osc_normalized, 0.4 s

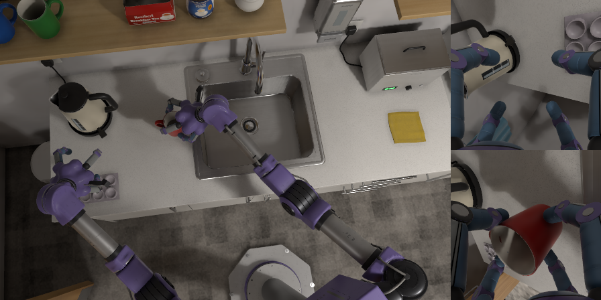R 886 1 1020, 41 46 -79, -90 6 -43, 78, tips 0 -47 177, 48 0 178, 0 51 178, -50 1 177. L 899 360 1114, 50 -22 -84, -86 -20 -46, 107, tips 0 63 178, 64 0 179, 0 -64 178, -64 0 179. Camera 420 97 2381, 19 -14 -97, -56 -83 1

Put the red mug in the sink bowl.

[-0.069, -0.158, 0.030, -0.025, 0.063, -0.271, 0.35, 0.000, 0.000, 0.000, 0.000, 0.000, 0.000, 0.000, 0.000, 0.000, 0.000, 0.000, 0.000, 0.000, 0.000, 0.000, 0.000, 0.000, 0.000, -0.10, 0.000, 0.000, 0.000, 0.000, 0.000, 0.000, 0.000, 0.000, 0.000, 0.000, 0.000, 0.000]
